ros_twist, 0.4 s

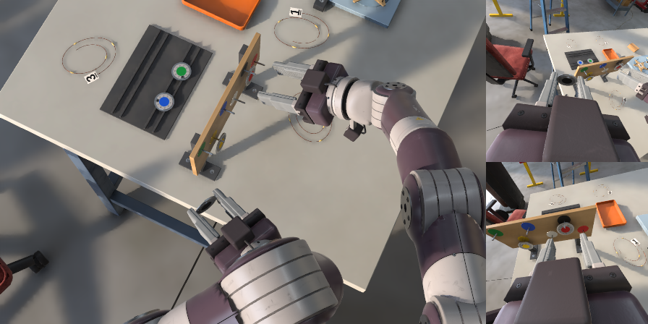R 573 123 997, 21 86 -47, 97 -24 0, 50. L 316 177 1087, 56 68 -47, 77 -63 -1, 37. Base. Camera 70 77 2160, 29 6 -95, 20 -98 0

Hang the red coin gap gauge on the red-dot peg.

right_twist: {linear: {x: 0.000, y: 0.008, z: -0.002}, angular: {x: 0.00, y: -0.01, z: -0.01}}
right_gripper: {position: 0.050}
left_twist: {linear: {x: 0.000, y: 0.000, z: 0.000}, angular: {x: 0.00, y: 0.00, z: 0.00}}
left_gripper: {position: 0.026}
cmd_vel: {linear: {x: 0.000, y: 0.000}, angular: {z: 0.000}}
